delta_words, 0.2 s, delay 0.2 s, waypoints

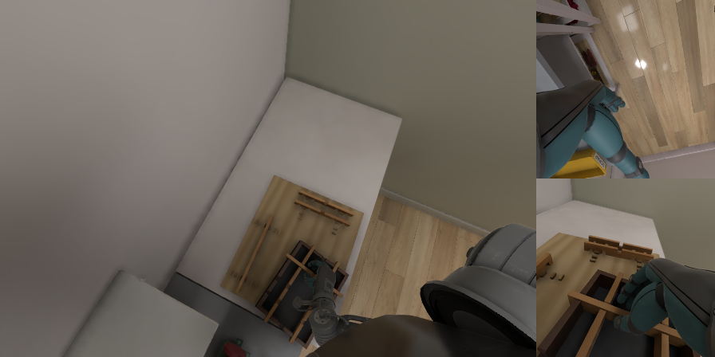R 143 896 10, -28 93 22, 59 -1 80, 20, tips 15 29 125, 24 64 125, 6 64 125, -10 41 63. L 178 812 -538, -24 32 -92, 7 -94 -34, 96, tips 15 12 123, 21 -106 124, 4 -106 125, -13 -107 122. Base. Head -35 69. Camera 970, 0 93 37, 100 0 0

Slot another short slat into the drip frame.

R right 20 up 20 away 60 close 1t500501499i500500500m500500500r500500502 L left 1 away 1 tipaway 0i500500500m500500500 B500500501 E501500
